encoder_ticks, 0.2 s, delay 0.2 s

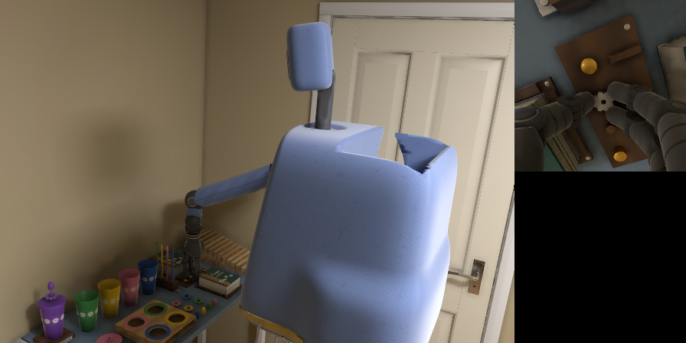R joints 68 47 -93 68 -66 -7 135, 817 -488 26, -1 1 -100, 91 -41 -1, 13, tips 0 -18 177, 15 17 178, -15 18 178. Torso joints 922. Base. Camera -346 992 1034, 48 -84 -26, -86 -51 6
2816,2579,985,2824,1297,1972,3581,13,0,-18,177,15,17,178,-15,18,178,922,0,0,2048

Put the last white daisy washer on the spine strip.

2816,2578,985,2823,1297,1973,3581,0,0,-15,176,15,15,177,-15,17,178,922,0,0,2048
